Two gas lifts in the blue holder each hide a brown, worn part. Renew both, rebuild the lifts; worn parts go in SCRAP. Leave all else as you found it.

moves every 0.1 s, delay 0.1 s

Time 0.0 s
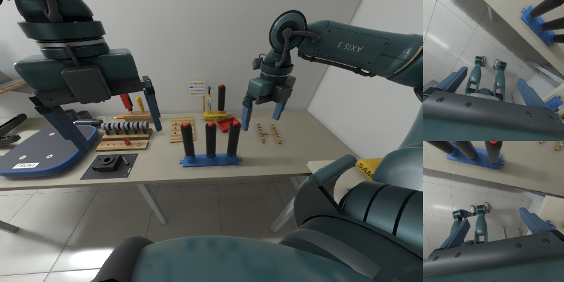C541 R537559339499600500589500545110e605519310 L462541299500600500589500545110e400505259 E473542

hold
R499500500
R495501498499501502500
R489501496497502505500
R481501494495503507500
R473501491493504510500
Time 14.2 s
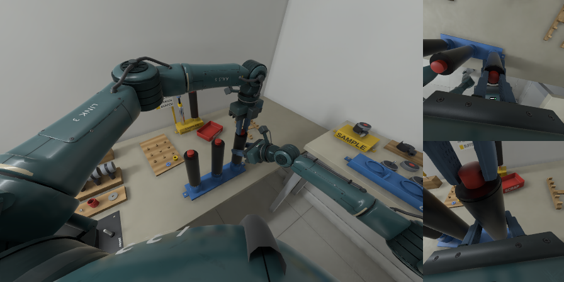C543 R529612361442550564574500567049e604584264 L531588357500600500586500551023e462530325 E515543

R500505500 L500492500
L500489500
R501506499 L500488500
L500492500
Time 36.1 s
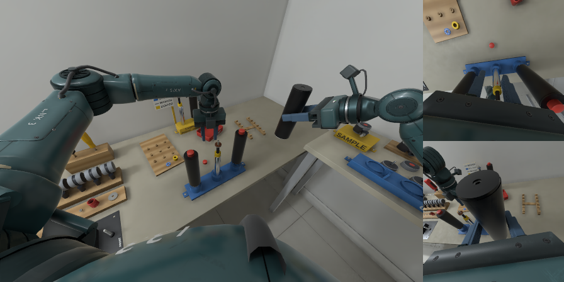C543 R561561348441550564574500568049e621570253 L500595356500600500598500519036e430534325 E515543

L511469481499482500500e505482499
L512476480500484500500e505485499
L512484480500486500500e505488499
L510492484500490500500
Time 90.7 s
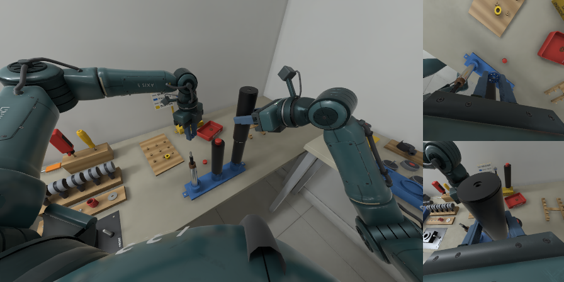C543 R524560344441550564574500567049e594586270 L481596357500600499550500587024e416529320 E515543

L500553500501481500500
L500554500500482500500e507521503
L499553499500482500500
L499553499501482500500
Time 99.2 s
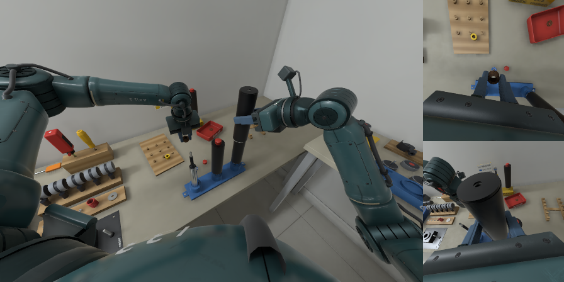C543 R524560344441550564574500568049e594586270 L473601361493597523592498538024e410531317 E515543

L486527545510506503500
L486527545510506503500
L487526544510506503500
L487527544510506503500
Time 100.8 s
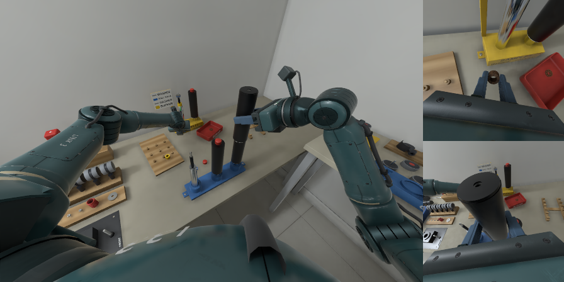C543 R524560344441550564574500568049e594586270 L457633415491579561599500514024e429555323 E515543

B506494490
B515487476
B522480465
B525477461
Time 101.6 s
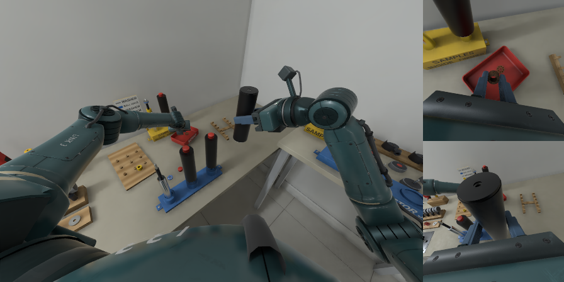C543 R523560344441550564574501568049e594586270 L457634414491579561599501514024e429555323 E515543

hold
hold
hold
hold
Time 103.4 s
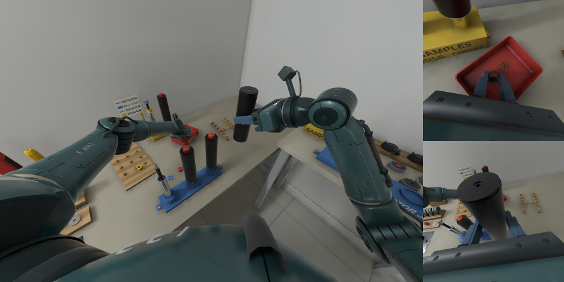C543 R524560344441550564574500568049e594586270 L457644415491579561599500514024e435563322 E515543

hold
L500499500
L500493500
L500482500
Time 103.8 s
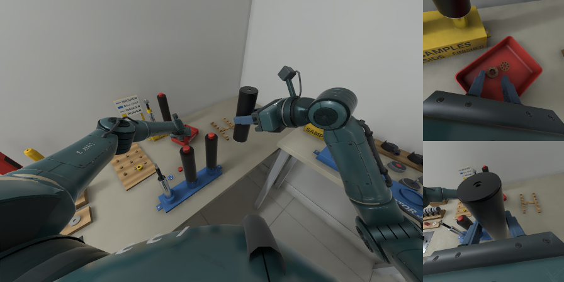C543 R524560344441550564574500568049e594586270 L457644415491579561599500514036e435563322 E515543

L498476498500499500500
L496476495499498499500
L492483490497495498500
L487493483495492496500
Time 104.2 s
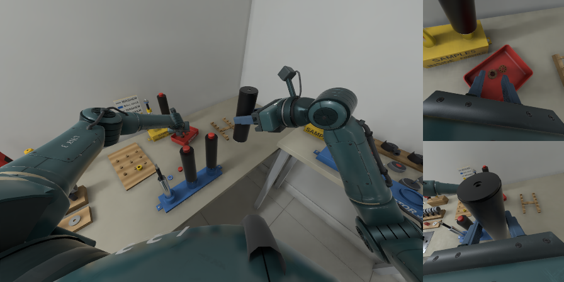C543 R524560344441550564574500568049e594586270 L456634414491580560599499516036e429556323 E515543

L482500477494489495500
L478502473493487495500
L477503470492486494500
L477503470492485494500
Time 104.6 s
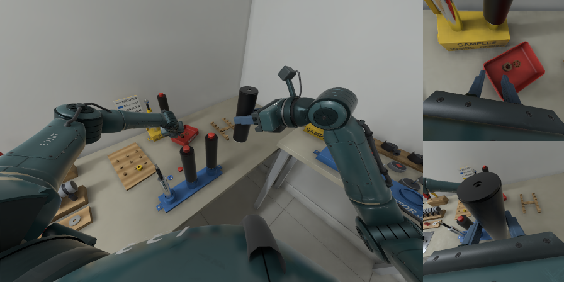C543 R524560344441550564574500568049e594586270 L447634403487586550594495534036e419552321 E515543

L477503470492485494500
L477503470492485494500
L477502470492486494500
L478502470492486494500
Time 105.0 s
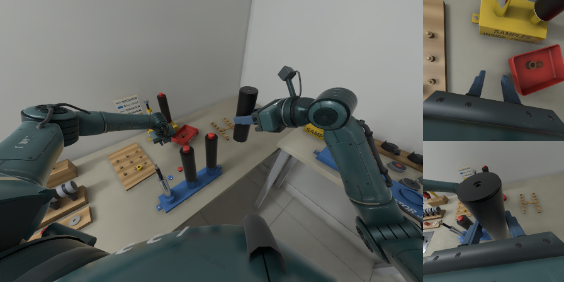C543 R524560344441550564574500568049e594586270 L437635390486592536583491555036e408550316 E515543

L478502470492485494500
L477503469492485494500
L477503469492486493500
L478502469492486493500
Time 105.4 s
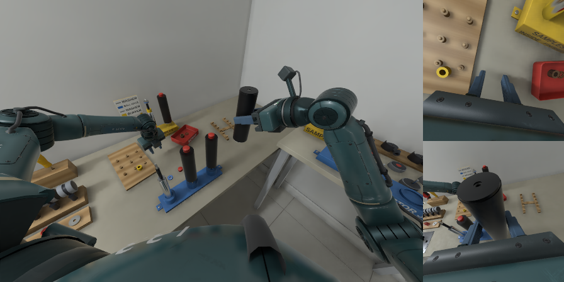C543 R524560344441550564574500568049e594586270 L427636377488597522568492573036e398549309 E515543

L478502469491485494500
L478502470492485494500e484494485
L480501472493486494500e485494485
L481501474493487495500
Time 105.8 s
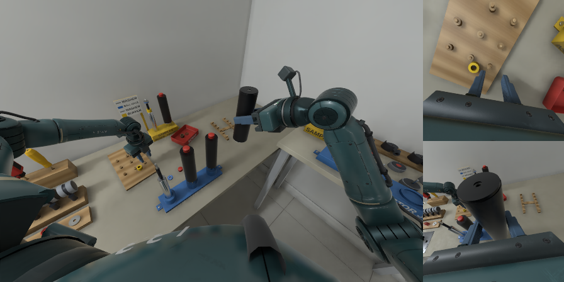C543 R524560344441550564574500568049e594586270 L418637363495600508550495587036e390547301 E515543

L485501479494490496500
L490501486496494497500
L495501492498497498500
L498500497
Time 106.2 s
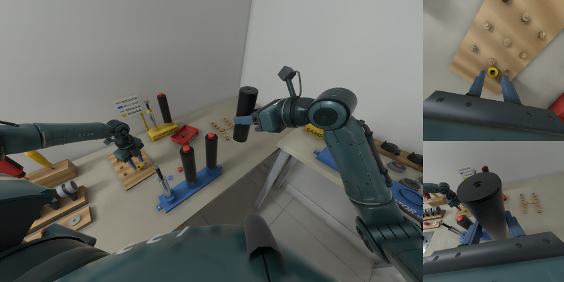C543 R524560344441550564574500568049e594586270 L412638355500600500538500593036e385546295 E515543

hold
hold
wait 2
L500507501500500500497
L501514502
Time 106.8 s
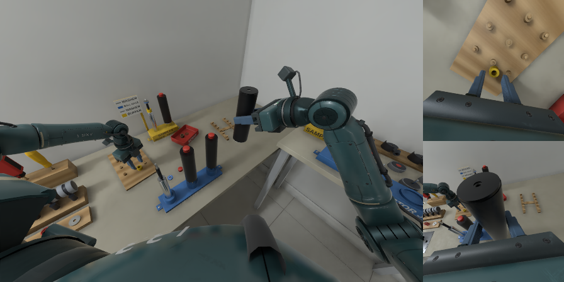C543 R524560344441550564574500568049e594586270 L412638355500600500538500593036e384546295 E515543

L501517501
L500516500
L500513500
L500509500
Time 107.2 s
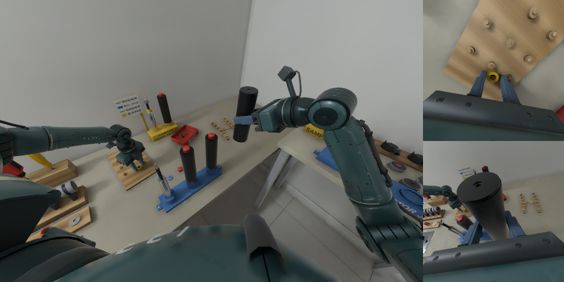C543 R524560344441550564574500568049e594586270 L412644356500600500537500593033e386548297 E515543

L500505500
hold
hold
L499501499500500501496
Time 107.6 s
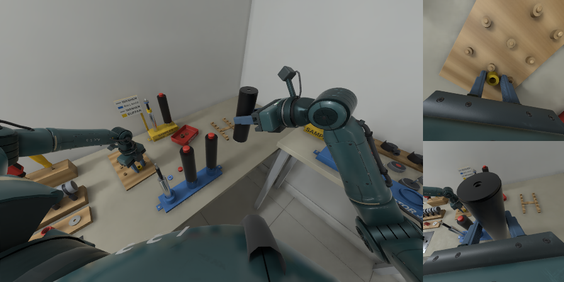C543 R523560344441550564574500568049e593586271 L412647356500600500537500593033e387549298 E515543

L499500499500500501467
hold
hold
hold
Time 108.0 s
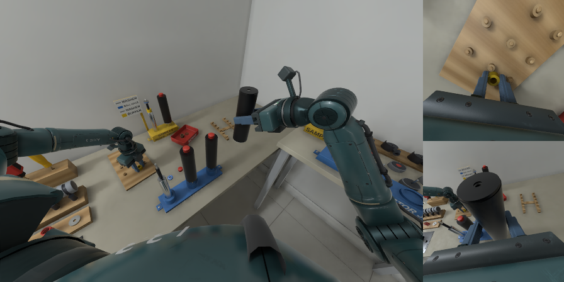C543 R524560344441550564574500568049e594586270 L412646356500600500537500593024e387549298 E515543

L500499500
L500489500
L501479500
L501477500
L500481500
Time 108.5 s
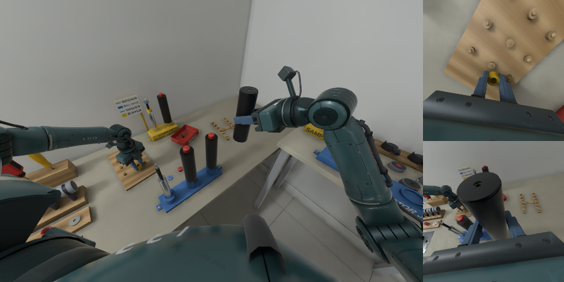C543 R524560344441550564574500568049e594586270 L412642356500600500538500593024e386548296 E515543

L500489500
L500496500
hold
hold
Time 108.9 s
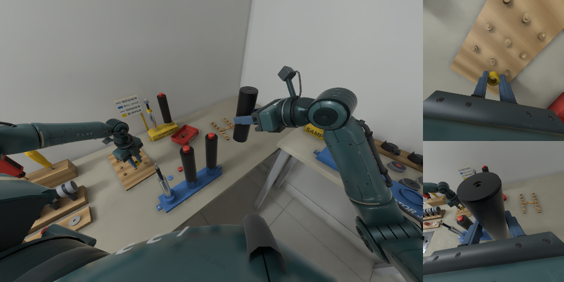C543 R524560344441550564574500568049e594586270 L412637356499600500538500593024e384546295 E515543

L508493497500502500500
L517485494500504499500
L525476491500506499500
L530471489499508500500
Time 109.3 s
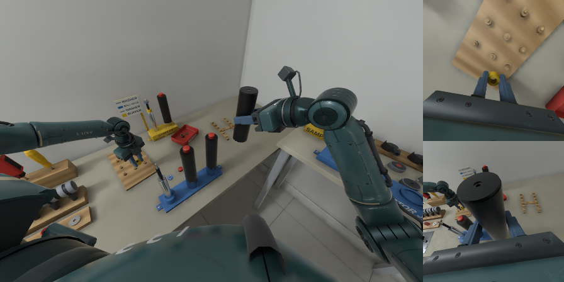C543 R524560344441550564574500568049e594586270 L416633354500600500540500592024e384545294 E515543

L534468488499509500500
L536466487500510500500
L535466487500510500500
L536467487499509500500e505490509
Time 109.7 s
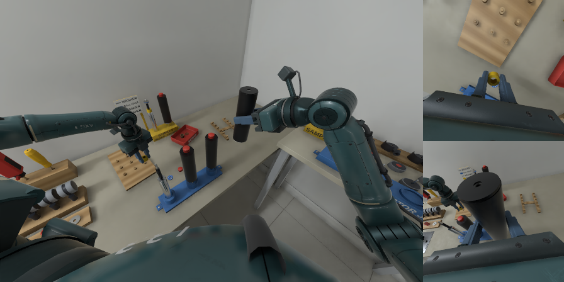C543 R524560344441550564574500568049e594586270 L430619349500600500552500585024e383542294 E515543

L536467487499509500500e507490511
L535467487500510500500e509491511
L536466487500510499500e510490512
L536466487499510499500e515488516
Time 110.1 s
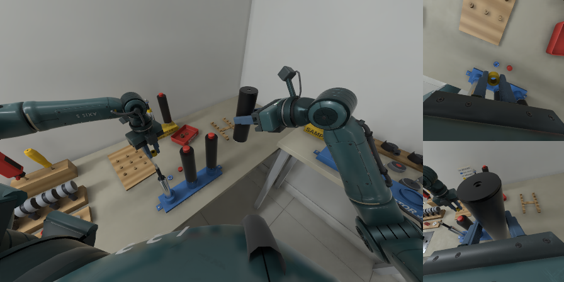C543 R524560344441550564574500568049e594586270 L444606344499600500563500578024e386538298 E515543

L536466487499509500500
L536467487500509500500
L537468487500510500500
L537471487500510500500
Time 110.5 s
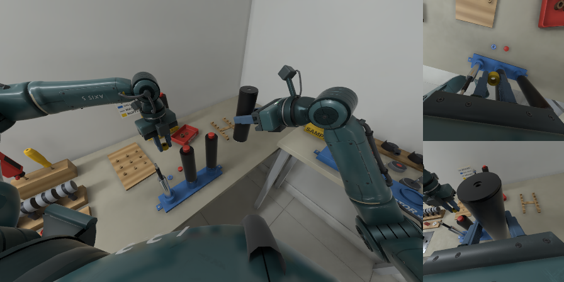C543 R524560344441550564574500568049e594586271 L462589338500600500575500566024e393532305 E515543

L539477486500509499500
L538484486499509499500
L531491489499507500500
L521496493500504500500
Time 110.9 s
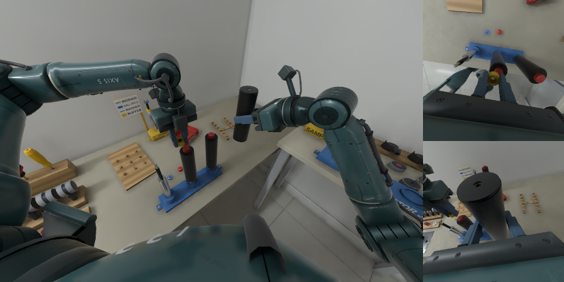C543 R524560344441550564574500567049e594586271 L478579331500600500584500555024e405527313 E515543

L510499496
hold
L500500499
hold
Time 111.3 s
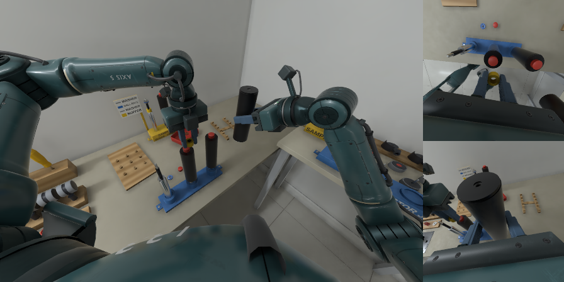C543 R524560344441550564574500568049e594586271 L484578329500600500586500552024e409526316 E515543

hold
hold
hold
L499500500
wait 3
B497503504
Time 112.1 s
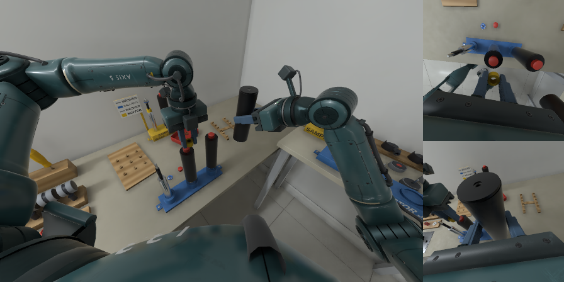C543 R524560344441550564574500568049e594586271 L484578329500600500586500552024e409526316 E515543

B490509516
B480516530
B475521537
B475521536
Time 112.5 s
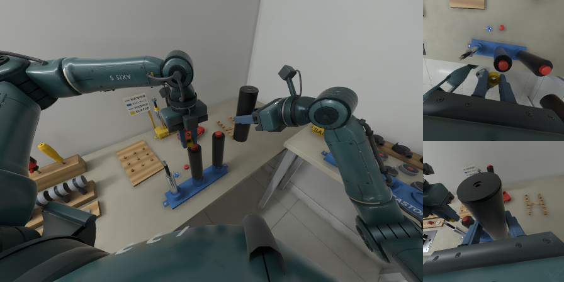C543 R523560344441550564574501568049e593586270 L483578329499600500586501552024e409526316 E515543

B482515527
B492506513
hold
hold
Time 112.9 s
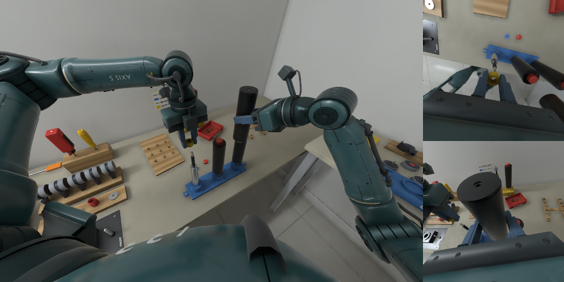C543 R524560344442550564574500567049e594586271 L484577329500600500586500552024e410526316 E515543

hold
hold
hold
hold
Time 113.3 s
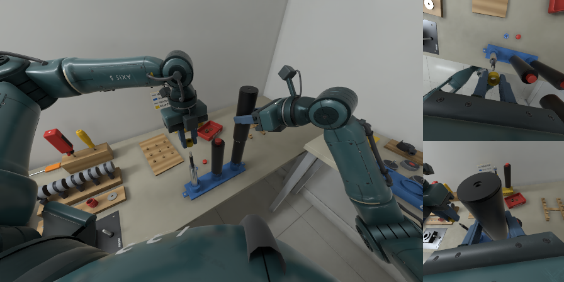C543 R524560344441550564574500567049e594586271 L484578329500600500586500552024e409526316 E515543

L499506499
L499511499
L499511499
L500508500
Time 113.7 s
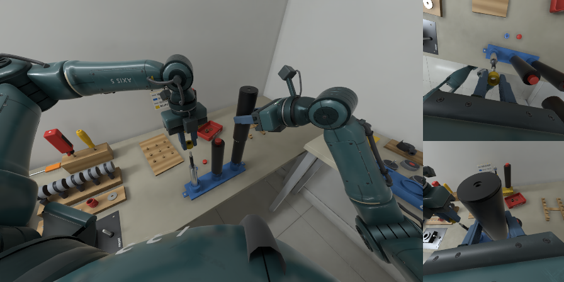C543 R524560344441550564574500568049e594586271 L483580329500600500586500552024e409527316 E515543

L500504500
hold
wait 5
L501500500
hold
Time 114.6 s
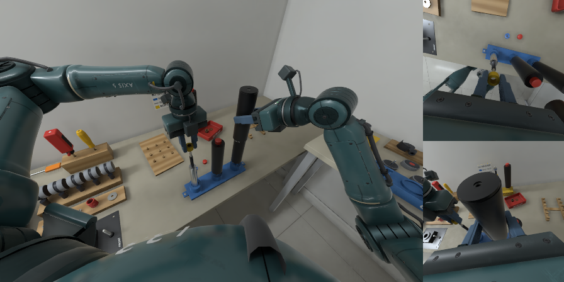C543 R524560344441550564574500568049e594586271 L483582329500600500586500552024e409528316 E515543

hold
hold
L500506500
L500511500
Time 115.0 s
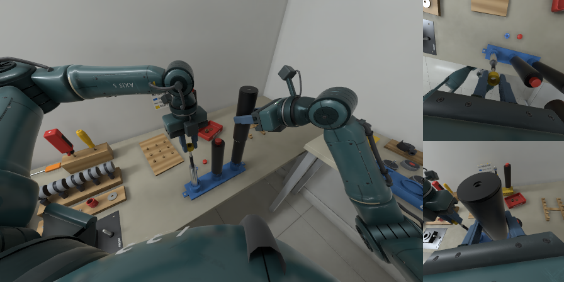C543 R524560344441550564574500568049e594586271 L484582329500600500586500552024e409528316 E515543

L500514500
L500514500
L500512499
L500509499
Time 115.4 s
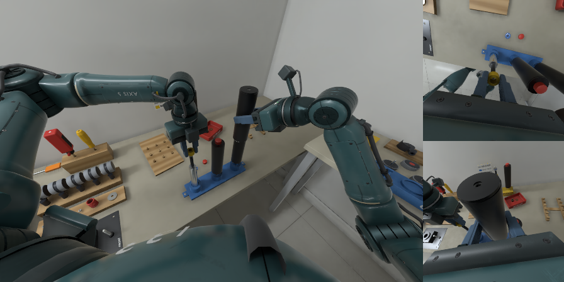C543 R524560344441550564574500568049e594586271 L484589329500600500586500552024e409531317 E515543

L500505500
hold
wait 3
L500501500
L500502500
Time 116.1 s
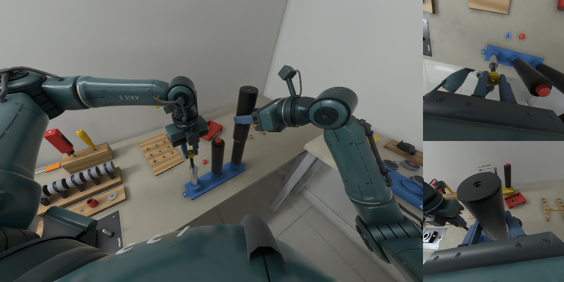C543 R524560344441550564574500568049e594586271 L484590329500600500586500552024e409532317 E515543

L500503499
L500504499
L500504500
L499504500
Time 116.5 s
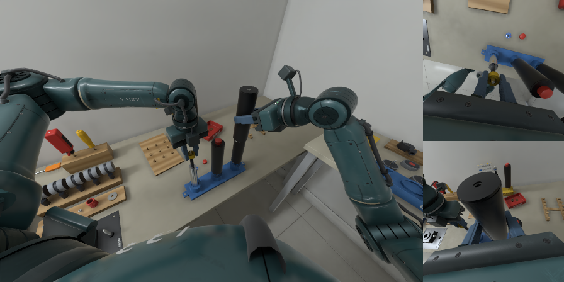C543 R524560344441550564574500568049e594586271 L484592329500600500586500552024e409533317 E515543

hold
hold
hold
L500509500
L500518500
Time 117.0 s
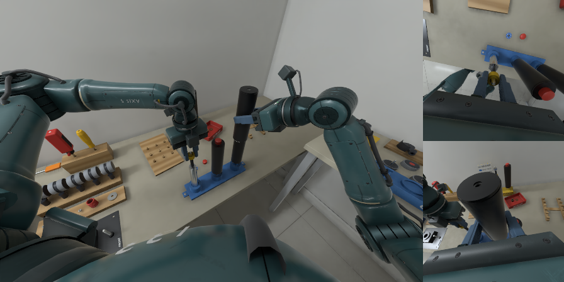C543 R524560344441550564574500568049e594586271 L484593329500600500586500552024e409533317 E515543

L500523499
L500523500
L500519500
L500512499
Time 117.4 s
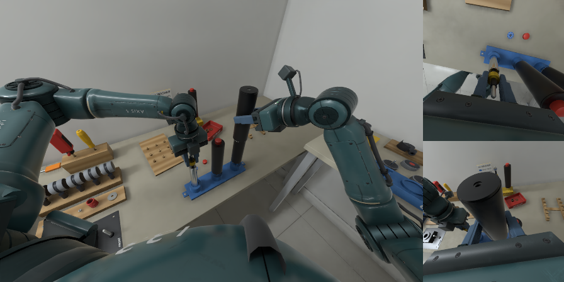C543 R524560344441550564574500568049e594586271 L484602329500600500586500552024e409538317 E515543

L500506499
hold
L500500500
hold
L500500500500500500512
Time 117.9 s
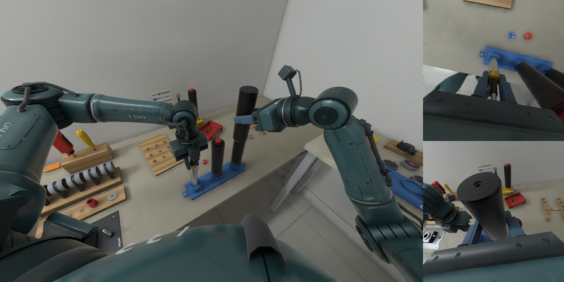C543 R524560344441550564574500568049e594586271 L484605329500600500586500552024e409539317 E515543

hold
hold
hold
L500498500e501496501
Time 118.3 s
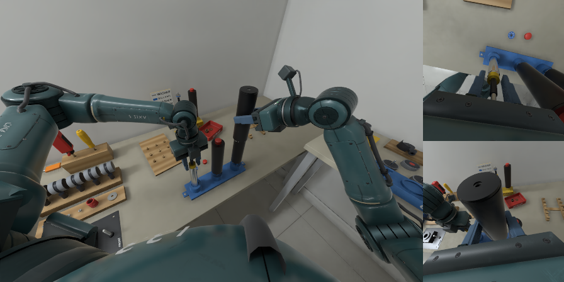C543 R524560344441550564574500568049e594586271 L484605329500600500586500552036e409539317 E515543

Re500499499 L500487500e500490500
L500474500
L500463500
L500457502
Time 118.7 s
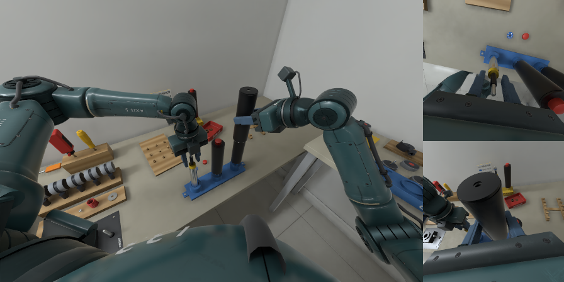C543 R524560344441550564574500568049e594586270 L484598329500600500586500552036e409536317 E515543

L500465507500497500500
L499478515500494500500
L497490528500490501500
L496498540500486500500
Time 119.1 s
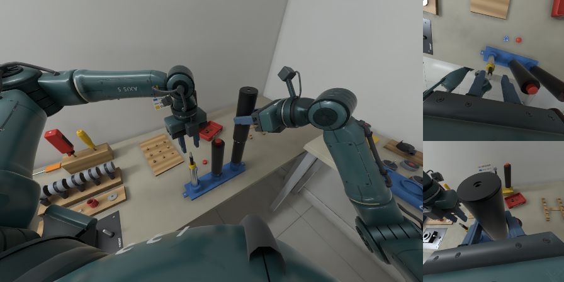C543 R524560344441550564574500567049e594586270 L483585334500600500582500557036e409530317 E515543

L496505542500483500500
L496511540500481500500
L497521531501481500500e510504505
L497530522501481501500e507510504
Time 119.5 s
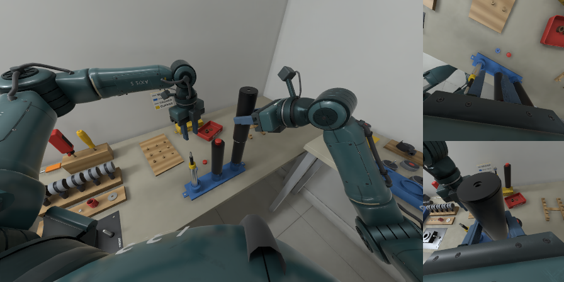C543 R524560344441550564574500567049e594586270 L482588352500600499564501577036e413532319 E515543

L498538512501482500500e504516503
L499545505501482500500e504519503
L499550502500481500500e506520503
L500551500500481500500
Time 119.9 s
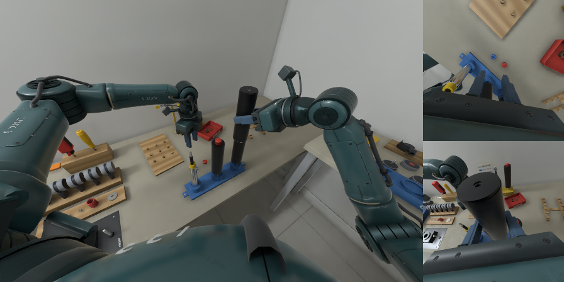C543 R524560344441550564574500568049e594586271 L481606357500600499540501592036e415538320 E515543

L500550499501482500500
L500550499501483500500
L499549499501483500500
L500542500501485500500
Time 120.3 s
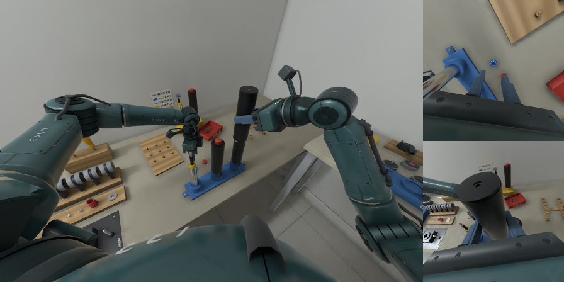C543 R524560344441550564574500567049e594586271 L481628356500600500513501599036e418547321 E515543

L500530500500489500500
L500518499500493500500
L499508500
L499502500
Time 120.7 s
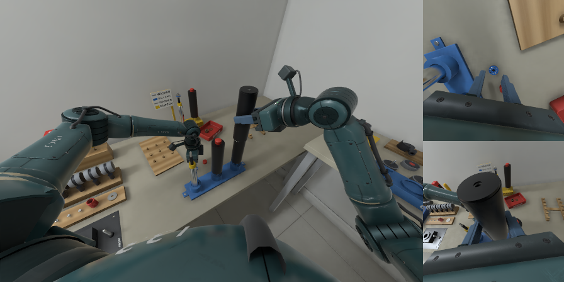C543 R524560344441550564574500568049e594586271 L481639356500600499499501600036e421555321 E515543

hold
hold
hold
L500511500500499500497
L499522500
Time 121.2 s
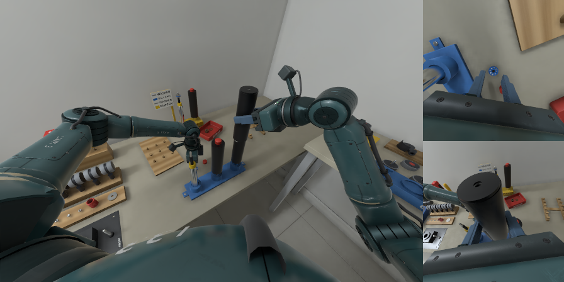C543 R524560344441550564574500568049e594586271 L481640357500600500498500600036e421555321 E515543

L499522499500500500500
L500515500
L500508499
L500503499
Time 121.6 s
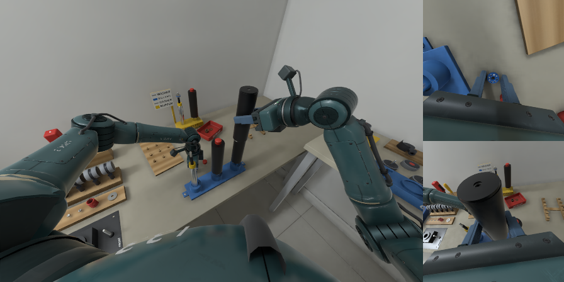C543 R524560344441550564574500568049e594586271 L481648357500600500498500600033e424559321 E515543

hold
hold
L500502500500500500496
L500501500500500500467
hold
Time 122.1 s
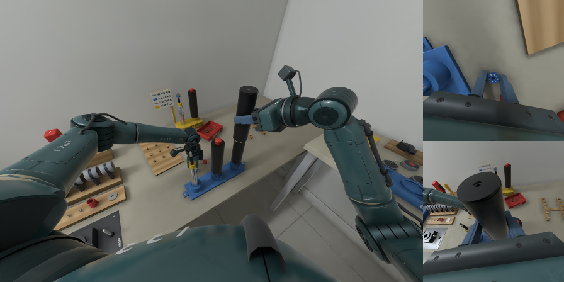C543 R524560344441550564574500568049e594586271 L481648356500600500498500600026e423559321 E515543

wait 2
L500500500
L500494500
L500486500
L500480500
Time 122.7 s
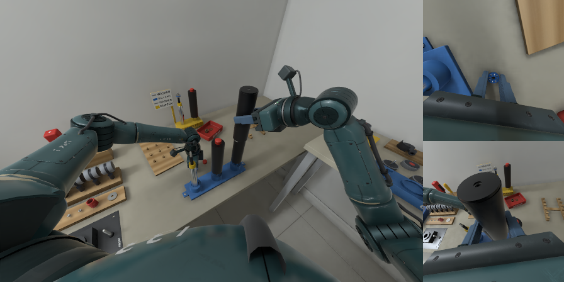C543 R524560344441550564574500568049e594586270 L481648356500600500498500600024e423559320 E515543

L500480499
L500485500
L500491500
L500495500
